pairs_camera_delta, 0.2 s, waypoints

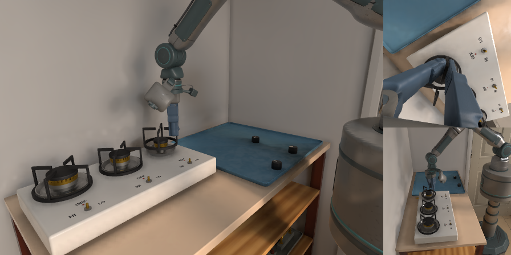R -60 15 837, 2 96 28, 2 28 -96, 5. Base. Camera 387, -3 -96 -28

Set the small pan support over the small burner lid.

position x=+0 y=+16 z=+4 rotation rx=+0.1 ry=-0.1 rz=+0.3 grip=-3 | base forward=+0 left=+0 turn_left=+0.0
